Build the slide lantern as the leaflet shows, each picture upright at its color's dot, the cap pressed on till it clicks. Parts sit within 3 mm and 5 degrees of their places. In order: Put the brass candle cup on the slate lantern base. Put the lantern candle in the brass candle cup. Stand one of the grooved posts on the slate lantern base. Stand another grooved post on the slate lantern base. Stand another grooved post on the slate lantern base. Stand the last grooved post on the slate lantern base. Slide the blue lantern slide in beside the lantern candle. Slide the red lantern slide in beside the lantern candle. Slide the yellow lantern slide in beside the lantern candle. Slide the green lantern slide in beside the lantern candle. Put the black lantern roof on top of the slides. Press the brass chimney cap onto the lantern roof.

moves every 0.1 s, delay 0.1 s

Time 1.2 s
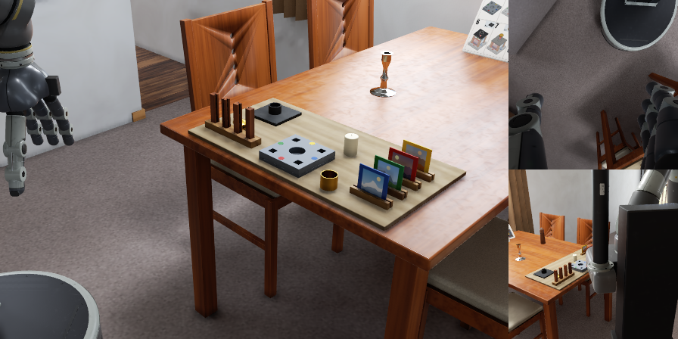C529 R403621486500600500503500600152t500408676i530590678m500590678r470590678e358472522

hold
B502500498
B509500494
B517500488
B526500482
B534499476
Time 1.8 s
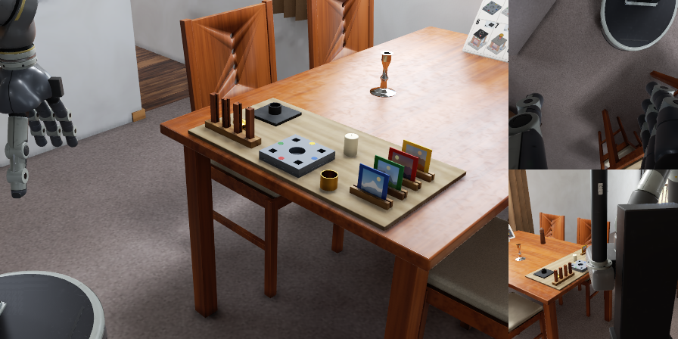C529 R407621482500600500507500600152t500408676i530590678m500590678r470590678e363472520

B541499471
R500500499 B547499468
B553498464
B559498459
B563498458
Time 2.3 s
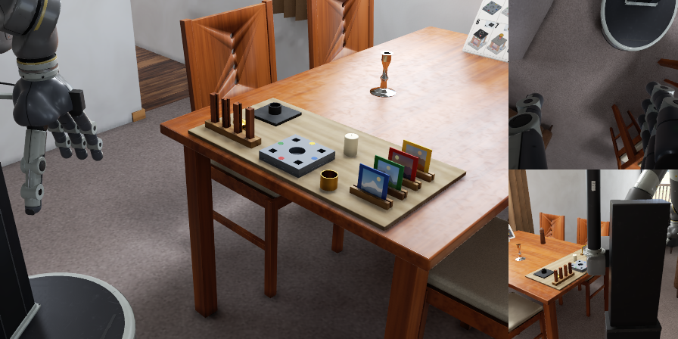C529 R421621467500600500520500598152t500408676i530590678m500590678r470590678e383472511

B566497455
B567497453
B568497454
B568497454
B567497455
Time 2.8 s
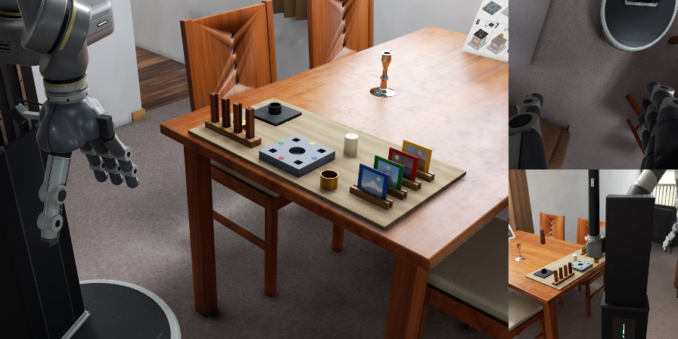C529 R436621447500600500535500594152t500408676i530590678m500590678r470590678e403472498

B564497456
B560497459
B556498463
B551498467
B544498470
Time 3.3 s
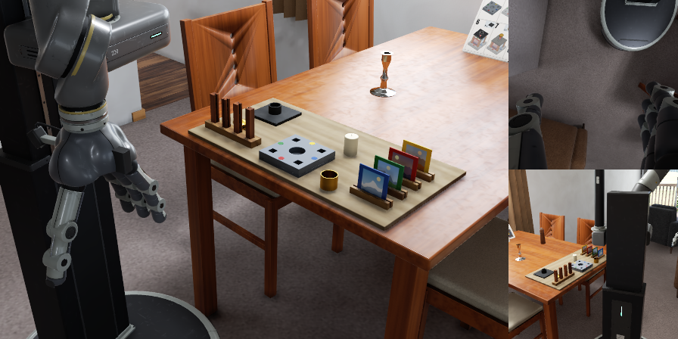C529 R448621424500600500550500587152t500408676i530590678m500590678r470590678e423472479

B537499475
B529499481
B521499486
R500500501 B513499492
hold
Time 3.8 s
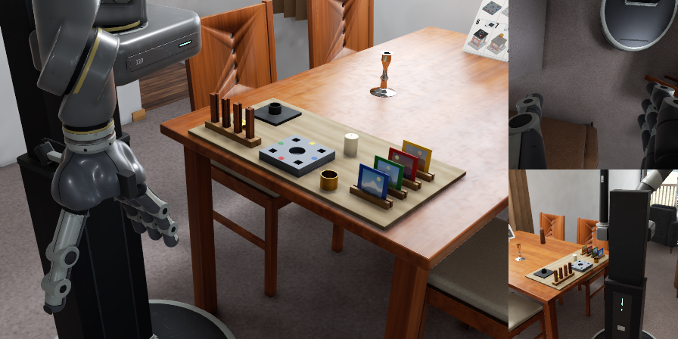C529 R452621412500600500557500582152t500408676i530590678m500590678r470590678e433472468

B500499505
B499499513
B500499523
R502500500 B500499533
B500499543
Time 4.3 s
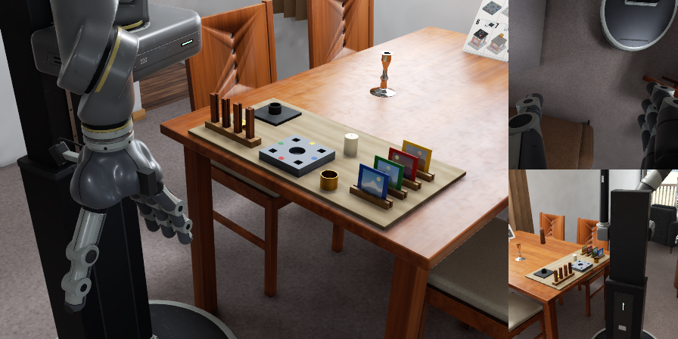C529 R461621414500600500551500586152t500408676i530590678m500590678r470590678e439472468

B500499550
B500499557
R501500500 B500499564
B500499570
B500499574
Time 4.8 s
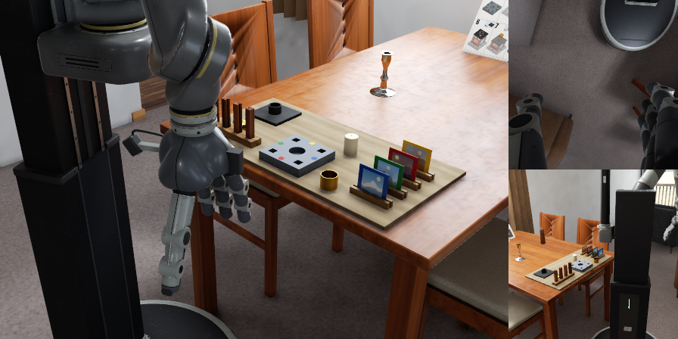C529 R485621425500600500533500595152t500408676i530590678m500590678r470590678e451472472

B501499576
B501499578
B501499579
B501499578
B500499575
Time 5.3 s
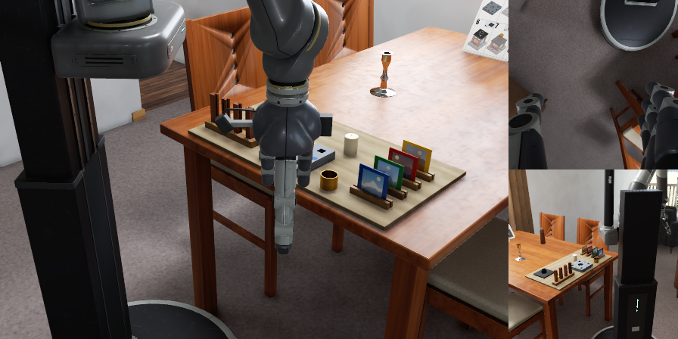C529 R515621449500600500503500600152t500408676i530590678m500590678r470590678e468472484

B500499572
B501499567
B501499562
B501499556
B501499548
